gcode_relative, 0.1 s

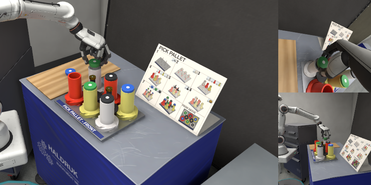R 590 245 200, 0 1 -100, 94 -34 0, 51, tips 22 29 176, 34 102 178, 9 101 178, -14 61 80, -31 59 72. Base. Camera 166 -1123 1053, 36 72 -59, 91 -41 6

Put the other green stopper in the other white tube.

G91 G1 X0.0 Y0.0 Z0.0 A0.0 B0.0 C0.0 S36.6
